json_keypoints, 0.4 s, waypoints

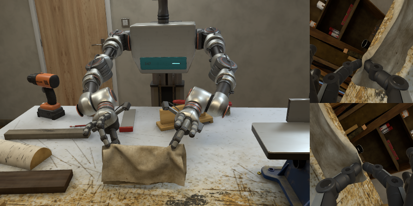R 956 -81 141, 91 31 -27, 39 -40 83, 0, tips 0 -9 145, 23 80 144, 0 9 147, -23 80 144. L 955 110 144, 91 -31 -27, -38 -40 -84, 0, tips 0 12 146, 23 -80 144, 0 -5 148, -23 -80 144. Base. Camera 1655 158 535, -93 -13 -35, -12 99 -4
{"right": {"points": [846.2, -118.3, 173.5, 951.7, -77.4, 132.3, 959.5, -85.5, 148.9], "thumb": [0.0, -8.8, 145.2], "index": [23.0, 80.4, 143.9], "middle": [0.0, 9.0, 147.4], "ring": [-23.0, 80.0, 143.9]}, "left": {"points": [845.1, 147.0, 176.1, 950.9, 106.3, 135.4, 958.5, 114.2, 152.1], "thumb": [0.0, 11.9, 145.9], "index": [23.0, -79.9, 143.8], "middle": [0.0, -5.2, 147.9], "ring": [-23.0, -80.1, 144.4]}, "base": [0.0, 0.0, 0.000]}

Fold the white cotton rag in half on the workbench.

{"right": {"points": [845.8, -118.6, 172.6, 951.3, -77.7, 131.3, 959.0, -85.7, 147.9], "thumb": [0.0, -1.6, 142.1], "index": [23.0, 79.7, 143.6], "middle": [0.0, -3.0, 142.4], "ring": [-23.0, 79.7, 143.9]}, "left": {"points": [845.1, 146.9, 175.1, 950.9, 106.3, 134.4, 958.5, 114.2, 151.1], "thumb": [0.0, 2.2, 141.8], "index": [23.0, -80.0, 144.2], "middle": [0.0, 7.7, 141.9], "ring": [-23.0, -79.5, 144.5]}, "base": [0.0, -0.1, 0.000]}
